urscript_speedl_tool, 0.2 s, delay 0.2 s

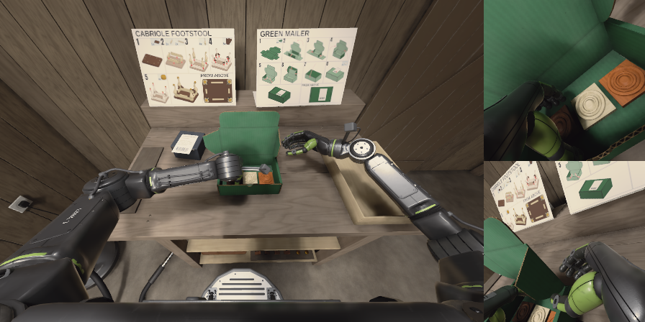R 169 416 431, -90 42 -9, -10 -1 100, 37, tips 15 21 125, 21 73 125, 4 73 125, -12 74 121, -28 75 109. L -17 532 377, 0 100 0, -4 0 -100, 83, tips 14 2 124, 21 -96 126, 4 -96 125, -12 -97 121, -28 -97 106. Base. Head 0 49. Camera 1409, 0 75 66, 100 0 0

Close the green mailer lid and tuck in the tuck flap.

speedl(in_tool([-0.043, -0.123, -0.083, -0.12, -0.62, 0.09]), a=5) # right
rq_move(188) # right
set_thumb([0.000, 0.000, 0.000]) # right
set_index([0.000, 0.000, 0.000]) # right
set_middle([0.000, 0.000, 0.000]) # right
set_ring([0.000, -0.017, 0.000]) # right
set_little([0.000, -0.011, 0.000]) # right
speedl(in_tool([-0.021, 0.026, -0.173, 0.00, 0.00, 0.00]), a=5) # left
rq_move(98) # left
set_thumb([-0.003, 0.048, -0.006]) # left
set_index([0.000, -0.008, -0.009]) # left
set_middle([0.002, 0.018, -0.003]) # left
set_ring([0.000, 0.027, 0.000]) # left
set_little([0.003, 0.040, 0.004]) # left
set_base([0.000, 0.000, 0.00])
set_head([0.00, 0.00])
